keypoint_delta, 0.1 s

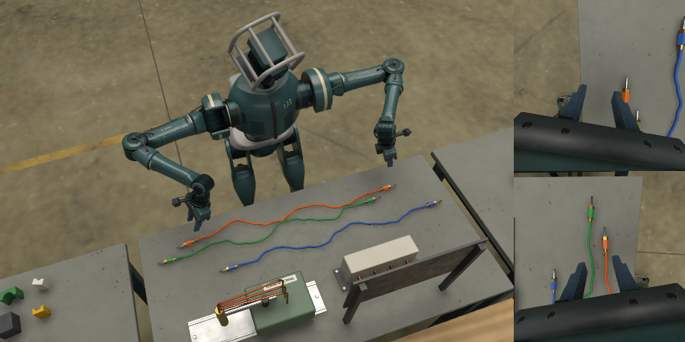R -306 1359 708, -31 93 -21, -55 1 84, 42. L 480 1405 1010, 26 97 3, 8 1 -100, 42. Base. Camera 2363, -4 82 57, 100 5 0

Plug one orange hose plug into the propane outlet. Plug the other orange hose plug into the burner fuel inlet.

R484542494483496501493496507 L480520451529493511514493509 B500500500
